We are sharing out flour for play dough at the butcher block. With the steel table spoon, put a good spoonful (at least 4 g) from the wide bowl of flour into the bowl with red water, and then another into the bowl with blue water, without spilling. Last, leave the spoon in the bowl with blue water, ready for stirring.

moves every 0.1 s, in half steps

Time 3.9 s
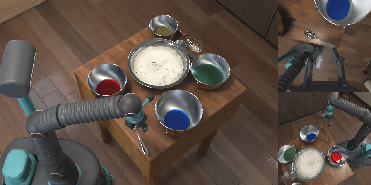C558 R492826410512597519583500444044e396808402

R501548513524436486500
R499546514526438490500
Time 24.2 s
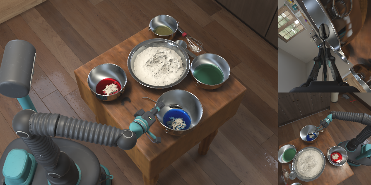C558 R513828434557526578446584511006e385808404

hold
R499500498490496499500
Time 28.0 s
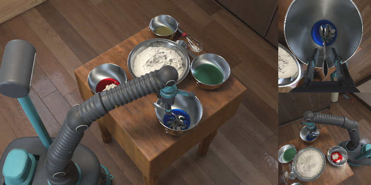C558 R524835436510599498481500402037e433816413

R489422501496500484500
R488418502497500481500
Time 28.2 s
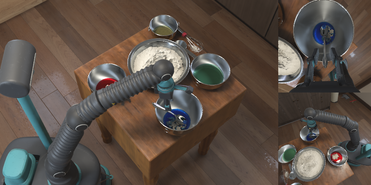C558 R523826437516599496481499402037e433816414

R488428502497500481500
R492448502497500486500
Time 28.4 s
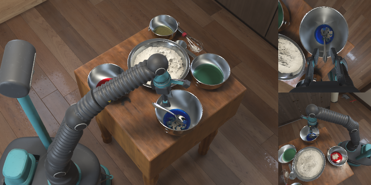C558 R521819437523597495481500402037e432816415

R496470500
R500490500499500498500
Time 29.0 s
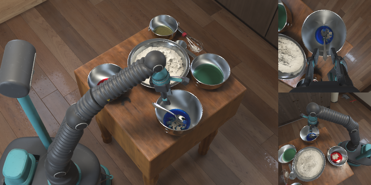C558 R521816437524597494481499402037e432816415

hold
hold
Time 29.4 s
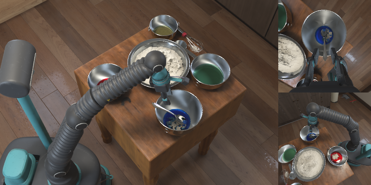C558 R521816437525597494481499402037e432816415

hold
hold
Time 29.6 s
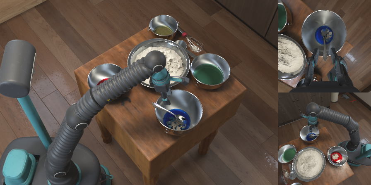C558 R521816437524597494481499402037e432816415

hold
hold
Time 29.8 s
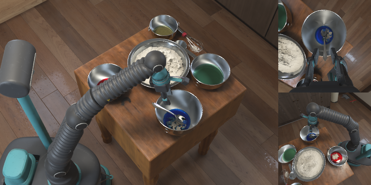C558 R521816437524597494481499402037e432816415

hold
hold
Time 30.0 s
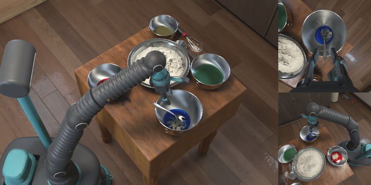C558 R521816437524597494481499402037e432816415

hold
hold
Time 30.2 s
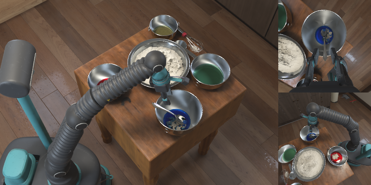C558 R521816437524597494481499402037e432816415

hold
hold
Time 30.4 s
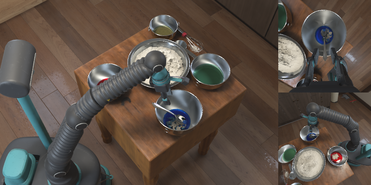C558 R521816437524597494481499402037e432816415

hold
hold
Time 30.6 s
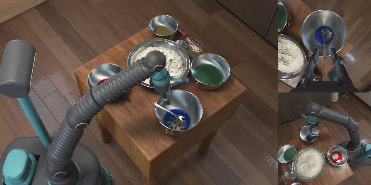C558 R521816437524597494481499402037e432816415

hold
hold
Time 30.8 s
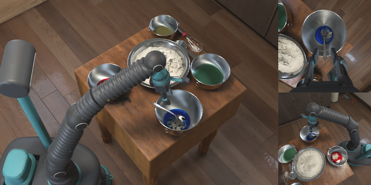C558 R521816437524597494481499402037e432816415

hold
hold
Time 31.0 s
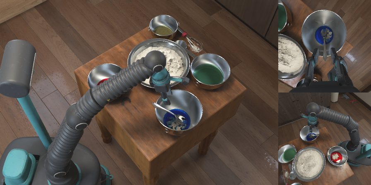C558 R521816437524597494481499402037e432816415

hold
hold
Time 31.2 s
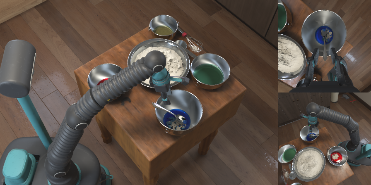C558 R521816437524597494481499402037e432816415

hold
hold
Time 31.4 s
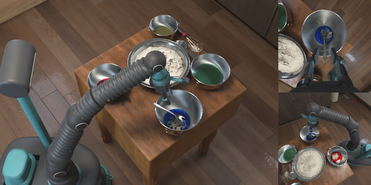C558 R521816437524597494481499402037e432816415

hold
hold
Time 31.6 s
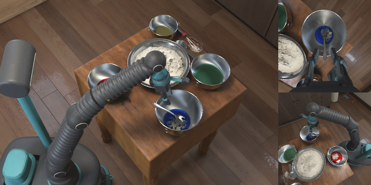C558 R521816437524597494481499402037e432816415

done
